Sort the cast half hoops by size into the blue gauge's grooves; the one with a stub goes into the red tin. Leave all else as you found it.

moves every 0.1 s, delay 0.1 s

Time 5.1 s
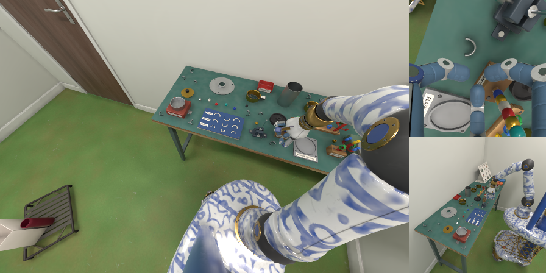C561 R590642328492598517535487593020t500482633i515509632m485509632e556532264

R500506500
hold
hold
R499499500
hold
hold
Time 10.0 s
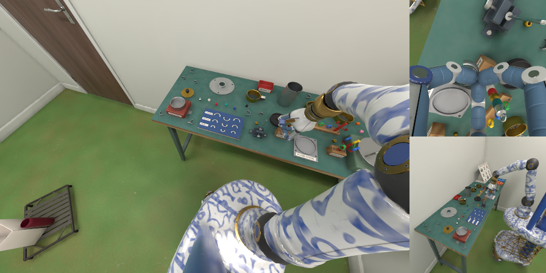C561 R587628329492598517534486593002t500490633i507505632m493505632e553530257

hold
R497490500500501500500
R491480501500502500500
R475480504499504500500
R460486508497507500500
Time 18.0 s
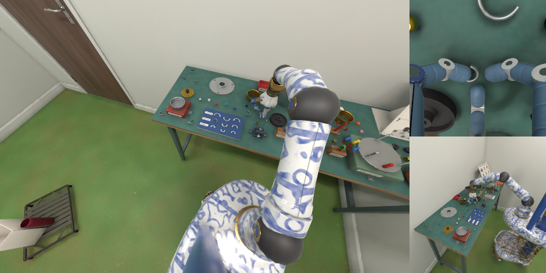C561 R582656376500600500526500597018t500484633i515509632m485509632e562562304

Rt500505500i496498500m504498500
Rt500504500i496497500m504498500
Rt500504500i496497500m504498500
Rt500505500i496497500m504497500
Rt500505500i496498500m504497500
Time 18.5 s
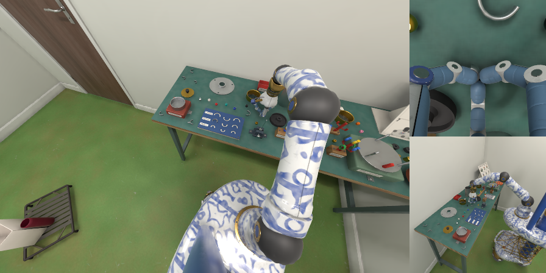C561 R582656376500600500526500597005t500491633i510505633m491506632e562562304

Rt500501499i498499499m501499499
Rt500503497i495497496m504497496
R500499500t500503496
R500489500i496497496
R500479500
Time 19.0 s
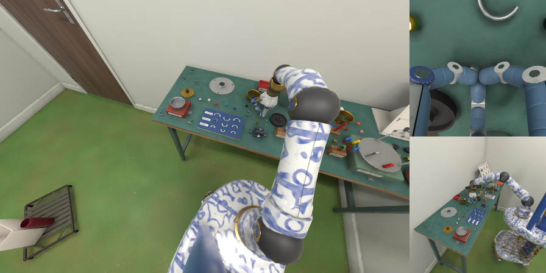C561 R582655376500600500526500597003t500491633i508506633m492506632e561562304

R500474499
R500475500
R500485500500500499500
R500495500
R500499500500500500500
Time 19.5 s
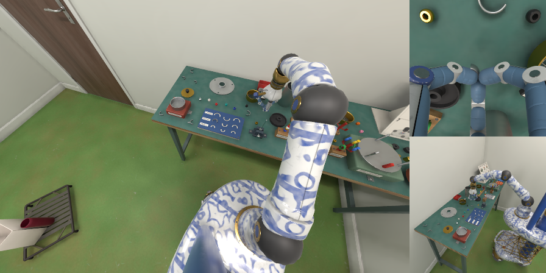C561 R582645376501600500526500597003t500491633i508506632m492506632e561558301

hold
R498500499
R490499497500501500500
R480499493500502500500
R468498489500502500500i498496497m503497498
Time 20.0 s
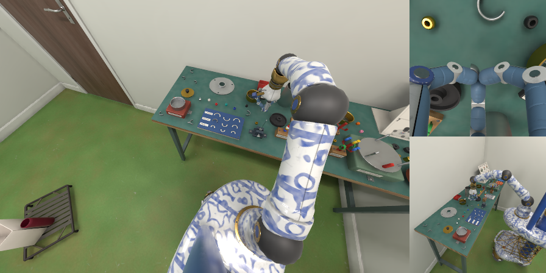C561 R579644375500600500527500596003t500491633i508506632m492506632e560557300

R457497486500503500500
R451497483500504500500
R449497482500505500500
R447496482499505501500
R447496482499504501500
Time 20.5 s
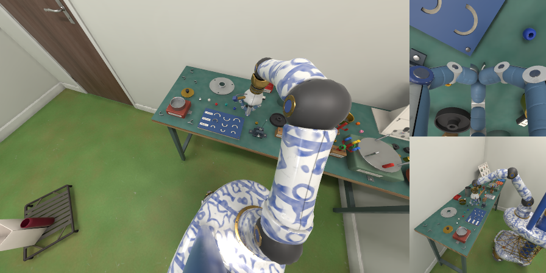C561 R554643367501600501534499594003t500491633i508505632m492505632e549548293

R447497482499504500500
R447499482500505500500
R448501482500505501500
R450503482499504501500
R456509485499503500500
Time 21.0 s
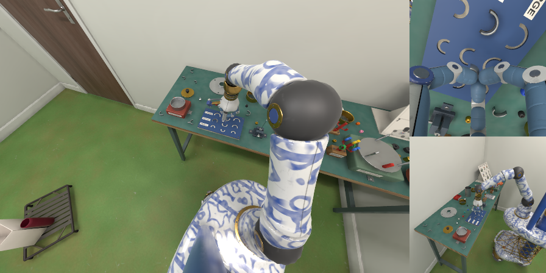C561 R525643358500600500542500591003t500491633i508505632m492505632e537543286

R466516489500503500500
R481519493
R494517498
R499510500
R500503500m502497498
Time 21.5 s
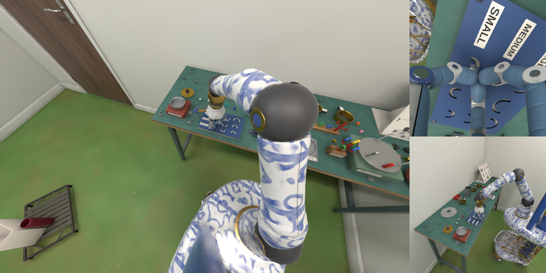C561 R512651354501600500545500589003t500491633i508505632m492505632e530545287

hold
hold
R501502500500502500500
R501504500500503500500
R501505500500502500500
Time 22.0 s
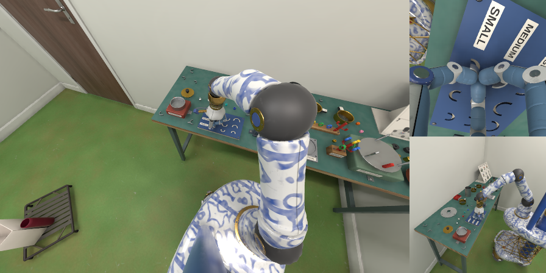C561 R513652354500600500546500589003t500491633i508505632m492505632e530545287

R501505500
R500504500i499496498m501497498
hold
R500502501
hold
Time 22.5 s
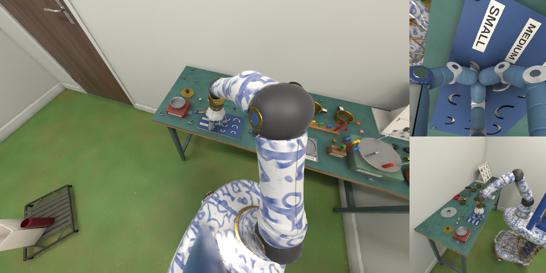C561 R513653354500600500547500588003t500491633i508505632m492505632e530546288

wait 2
Rt500504498i499497499m501498499
Rt500501499i500499500m500499500
Rt500499500i501500500m499500500
Rt500498500i501501500m499501500
Rt500498500i502501500m498501500
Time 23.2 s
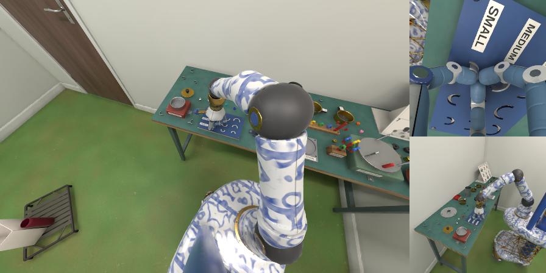C561 R513654354500600500547500588004t500490632i509505632m491505632e530546288

Rt500497500i503502500m497502500
R501500500t500496500
Rt500497500
hold
hold
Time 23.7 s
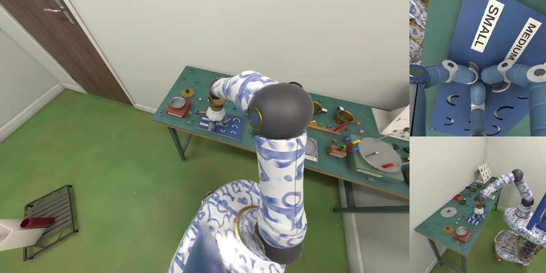C561 R513654354500600500547500588012t500486632i512507632m488507632e530546288

hold
hold
R500499500
R500496500
R500492500t500499500
